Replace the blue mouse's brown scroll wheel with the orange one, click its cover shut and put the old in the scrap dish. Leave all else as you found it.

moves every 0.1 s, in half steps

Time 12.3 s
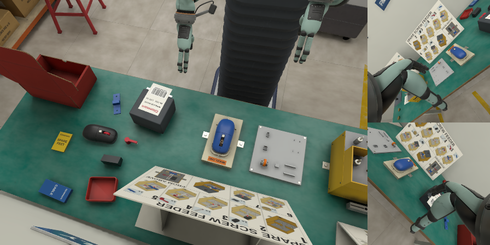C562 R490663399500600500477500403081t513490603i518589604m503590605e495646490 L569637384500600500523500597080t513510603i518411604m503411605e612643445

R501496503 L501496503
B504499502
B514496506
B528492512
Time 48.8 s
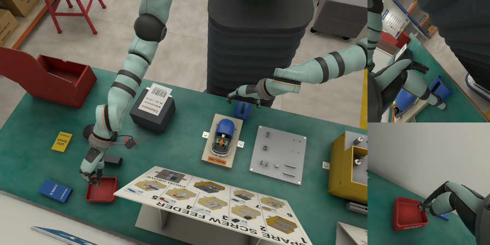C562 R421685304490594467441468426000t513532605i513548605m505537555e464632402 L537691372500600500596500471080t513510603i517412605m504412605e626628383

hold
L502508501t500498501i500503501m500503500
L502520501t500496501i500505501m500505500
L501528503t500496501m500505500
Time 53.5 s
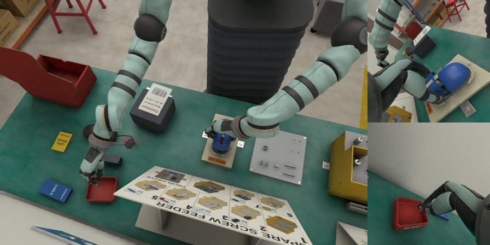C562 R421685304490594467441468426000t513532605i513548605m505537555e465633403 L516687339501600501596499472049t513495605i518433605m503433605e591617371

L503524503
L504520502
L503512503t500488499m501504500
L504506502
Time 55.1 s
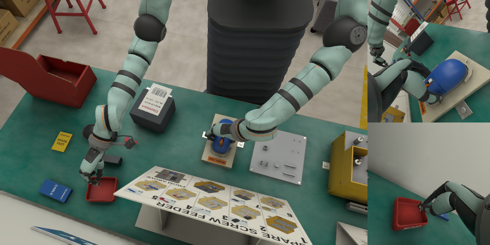C562 R421685304490594467441468426000t513532605i513548605m505537555e465633402 L516692339502600501596498473049t512495604i518433605m504432605e587618374

R505506498 Lt500492500i499506499m500503499
R508520492 Lt500497500i500502500m500501500
R505532493 Lt500501500i500499500m500499500
R503540499 L502492501t500502500i500499500m500499500
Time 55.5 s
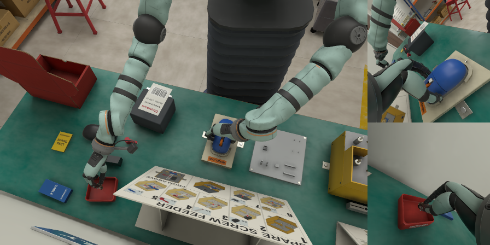C562 R421691302490594467441468426000t513532605i513548605m505537555e465630398 L517691339502600501596498473052t512496604i518431605m504431606e587618374

R502530501 L502478501t500502500i500498500m500498500
R504516502 L505460504t500503500i500498500m500497500
R503504503 L517440507499500502500t500506500i500491500m500491500
L531428513499502502500t500507500i500489500m500489500
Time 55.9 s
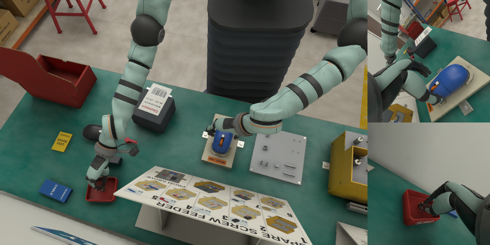C562 R421695302490594467441468426000t513533604i513548605m505537555e465626393 L519681340502600500596499473062t512500604i518425605m504425606e595617371

L550430521499504502500t500503500
L558436522501504503500m499496500
L551452519
L533468514502502501500
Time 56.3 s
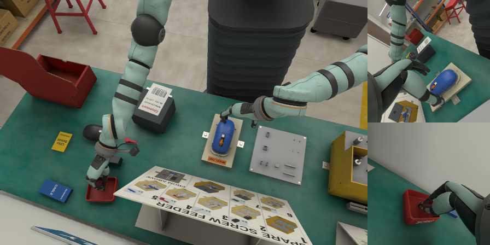C562 R422695302490594467441468426000t513533604i513548605m505537555e465626393 L529670343500600499596499471070t512502604i518419605m503419606e613615368

L516484509
L505494504
hold
hold
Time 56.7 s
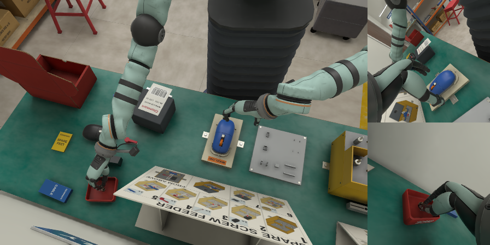C562 R421695302490594467441468426000t513533604i513548605m505537555e465626393 L530669344500600500596500471070t512502604i518419605m503419606e615614368

Rt502505498i501495498
Rt500502500i500498500
Rt500499500i500501500
Rt500499500i500501500
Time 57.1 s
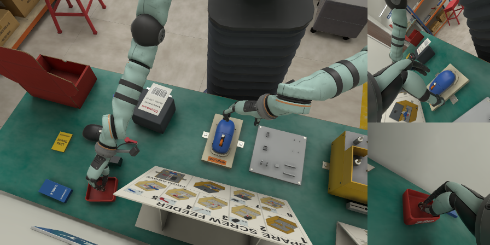C562 R422695302490594467441468426000t513531605i513549606m505537555e465626393 L530669344500600500596500470070t512502604i518419605m503419606e615614368

Rt500498500i500502500
Rt500497500i500502500
Rt500494500i500505500m500500501
Ri499504500m500500504
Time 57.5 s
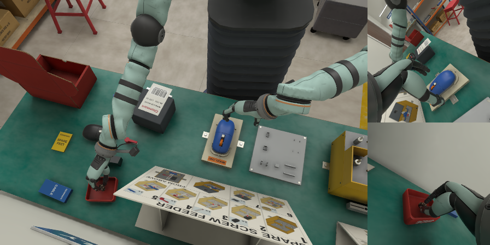C562 R421695302490594467441468426005t513527605i513553606m505537555e465626393 L530669344500600500596500470070t512502604i518419605m503419606e615614368

Rt500496500
Rm500500503
Rm500501503
Rm500500502
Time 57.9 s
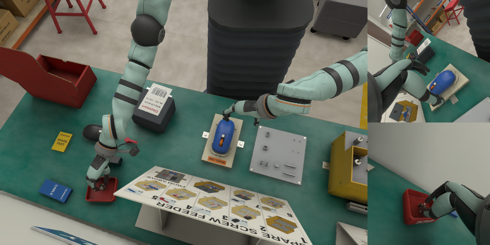C562 R421695302490594467441468426008t513525605i513554606m506537559e465626393 L530669344500600500596500470070t512502604i518419605m503419606e615614368

R501492503m500500502
R501478503
R502460505m500500502
R506436507
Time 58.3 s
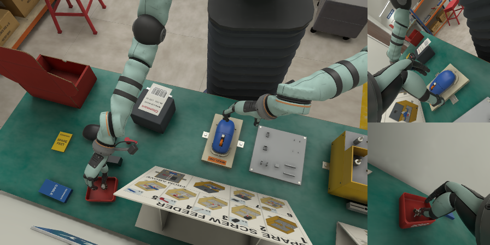C562 R421690302490594467441468426008t513525605i513554606m506537562e465629397 L530669344500600500596500470070t512502604i518419605m503419606e615614368

R512418512
R526422526 L504496502
R534434538
R531454535e517526542
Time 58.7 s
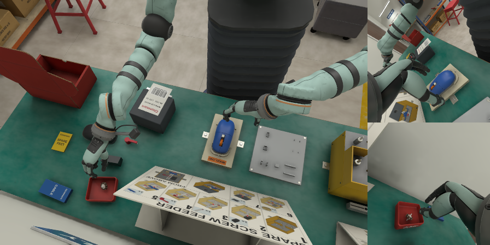C562 R426675307490594467441468426008t513524605i513554606m506537562e469637409 L530669344500600500596500470070t512502604i518419605m503419606e615614368

R525474528e502514531 Le500494496
R515490515e498506516
hold
hold
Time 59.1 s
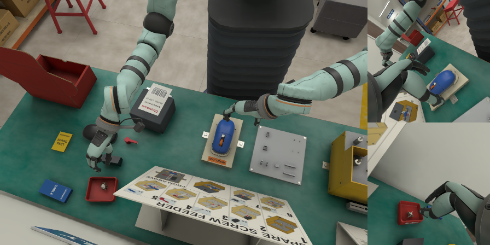C562 R429673311490594467441468426008t513524605i513554606m506537562e469639413 L530669344500600500596500470070t512502604i518419605m503419606e616613367

hold
hold
hold
hold
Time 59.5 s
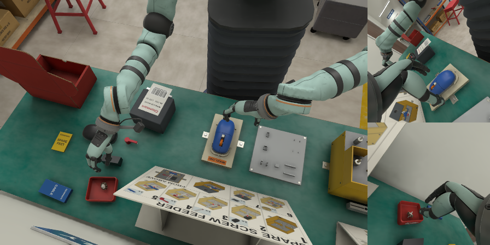C562 R429673310490594467441468426008t513524605i513554606m506537562e469639413 L530669344500600500596500470070t512502604i518419605m503419606e616613367

R501496503
hold
hold
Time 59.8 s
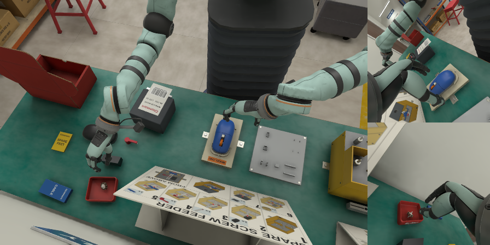C562 R429673311490594467441468426008t513524605i513554606m506537562e469639413 L530669344500600500596500470070t512502604i518419605m503419606e616613367

hold
hold
hold
hold
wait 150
done
